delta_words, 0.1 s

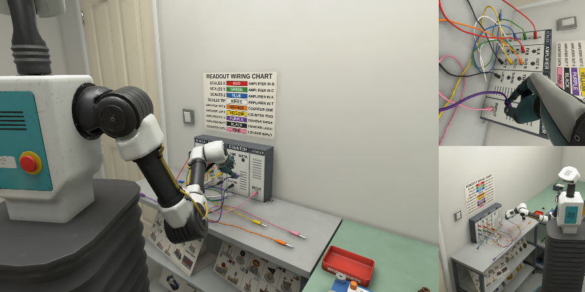R 52 432 1049, 62 73 28, -41 0 91, 1, tips 15 35 125, 16 58 126, 6 45 63, -10 43 56, -22 41 51. Base. Camera 595, -1 28 96, 100 2 0

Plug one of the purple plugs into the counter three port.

R left 32 down 3 away 56 ccw 13 close 1t502519493i504481492m500500500r499500500l501499501
